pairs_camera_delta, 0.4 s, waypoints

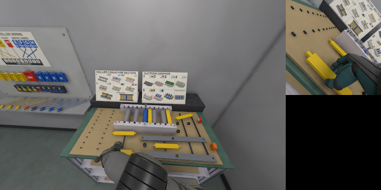R -166 379 641, 0 80 60, 6 -60 80, 25, tips 13 20 104, 18 58 106, 3 58 105. Base. Camera 715, 0 -80 -60

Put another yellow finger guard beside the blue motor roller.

position x=+8 y=-49 z=-20 rotation rx=+0.1 ry=-3.8 rz=-2.7 grip=-15 thumb thumb_x=+2 thumb_y=+17 thumb_z=-5 index index_x=-1 index_y=-12 index_z=-4 middle middle_x=+0 middle_y=-6 middle_z=-2 | base forward=+0 left=+0 turn_left=+0.0
